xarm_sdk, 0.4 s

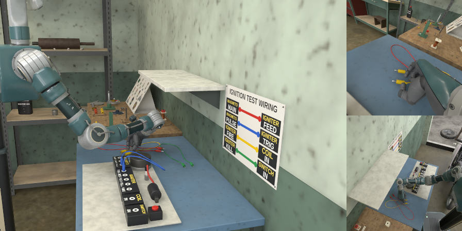R 480 -116 18, -39 6 -92, 14 99 0, 7, tips 17 31 107, 18 63 108, 6 43 75, -10 40 66, -21 39 59. Base. Camera -232 -1448 584, 57 78 -25, 81 -59 2
arm.set_servo_cartesian([479.5, -115.7, 18.2, 179.9, -23.0, 171.8])
arm.set_gripper_position(64)
arm.move_thumb(17.5, 30.9, 106.7)
arm.move_index(17.8, 63.3, 108.3)
arm.move_middle(6.2, 43.1, 74.6)
arm.move_ring(-10.1, 39.9, 65.7)
arm.move_little(-21.5, 38.6, 59.3)
base.move(0.0, 0.0, 0.0)

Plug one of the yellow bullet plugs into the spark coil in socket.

arm.set_servo_cartesian([479.2, -115.4, 8.4, 179.9, -23.0, 171.8])
arm.move_thumb(17.6, 30.8, 106.8)
arm.move_index(17.8, 63.2, 108.3)
arm.move_middle(6.2, 43.3, 75.0)
arm.move_ring(-10.2, 40.4, 65.4)
arm.move_little(-21.0, 38.7, 59.2)
base.move(0.1, -0.2, 0.0)
